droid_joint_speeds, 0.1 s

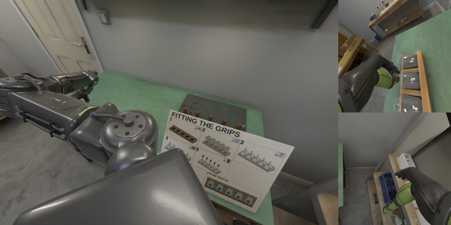R joints 123 40 -80 88 -93 97 -132, 504 -189 506, 0 0 -100, 100 0 0, 96, tips 15 -12 123, 21 106 124, 4 106 125, -13 107 122, -28 104 102. L joints 85 138 -111 76 58 -76 109, -182 758 118, -5 3 -100, 93 -35 -6, 3, tips 15 -37 124, 24 -56 126, 6 -55 125, -10 -43 56, -22 -42 51. Torso joints 446. Base. Head 66 46. Camera 52 75 616, 28 63 -72, 91 -41 0

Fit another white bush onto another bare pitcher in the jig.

[0.00, 0.00, 0.00, 0.00, 0.00, 0.00, 0.00, 0.00, 0.000, 0.000, 0.000, 0.000, 0.000, 0.000, 0.000, 0.000, 0.000, 0.000, 0.000, 0.000, 0.000, 0.000, 0.000, 0.06, -0.02, -0.08, -0.04, -0.03, 0.05, 0.02, 1.00, 0.000, 0.000, 0.000, 0.000, 0.000, 0.000, 0.000, 0.000, 0.000, 0.000, 0.000, 0.000, 0.000, 0.000, 0.000, 0.000, 0.000, 0.000, 0.00, 0.00, 0.00]
